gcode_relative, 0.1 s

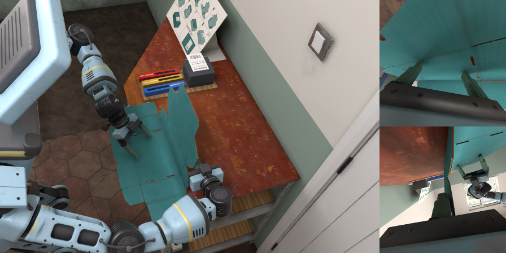R 621 -127 117, -7 96 -29, -100 -6 2, 0. L 473 48 18, 47 -43 -77, 67 74 0, 96. Base. Camera 337 -687 1120, 25 56 -79, 94 -32 8

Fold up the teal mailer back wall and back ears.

T1 G91 G1 X11.2 Y-3.9 Z-8.0 A-2.4 B0.0 C-1.3 S0.0
